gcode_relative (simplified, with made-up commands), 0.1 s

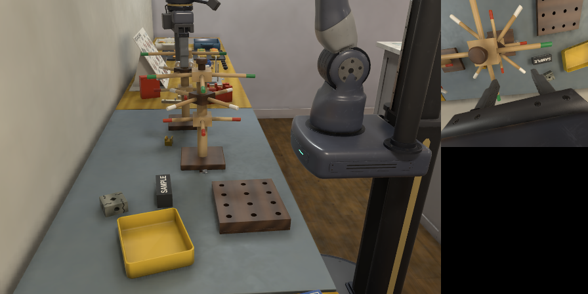R 488 -8 1123, 0 0 -100, -18 98 0, 68. Base. Camera 462 1009 1323, -7 -91 -40, -100 7 1

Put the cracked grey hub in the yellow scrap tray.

G91 G1 X13.7 Y16.2 Z-12.0 A0.1 B-0.1 C0.8 S77.5
